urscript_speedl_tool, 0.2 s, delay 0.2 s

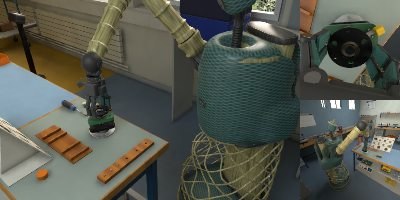R -257 683 1035, 0 100 0, 51 0 86, 84. Base. Camera 805, -2 53 85, 100 3 0

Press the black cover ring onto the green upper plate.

speedl(in_tool([0.000, -0.001, 0.033, 0.00, 0.00, 0.00]), a=5)
rq_move(85)
set_base([0.000, 0.000, 0.00])
